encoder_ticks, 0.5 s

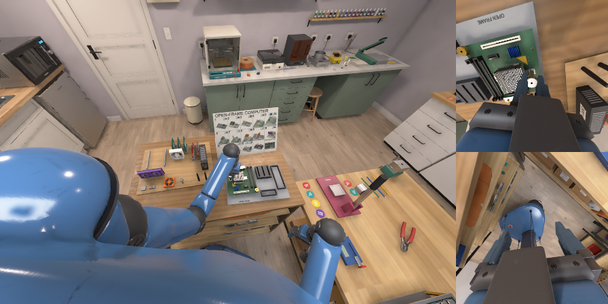R joints 6 -20 132 0 -112 9, 300 -239 956, 0 0 -100, -26 -97 0, 94. L joints -8 12 96 0 -108 -168, 504 157 942, 0 0 -100, -7 100 0, 20. Torso joints 785. Base. Head 20 52. Camera 101 26 1703, 58 21 -79, 34 -94 0
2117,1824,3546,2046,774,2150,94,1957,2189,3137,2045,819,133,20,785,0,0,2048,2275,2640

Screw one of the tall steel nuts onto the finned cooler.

2117,1824,3546,2046,775,2151,94,1956,2190,3137,2046,818,133,35,785,0,0,2048,2274,2641
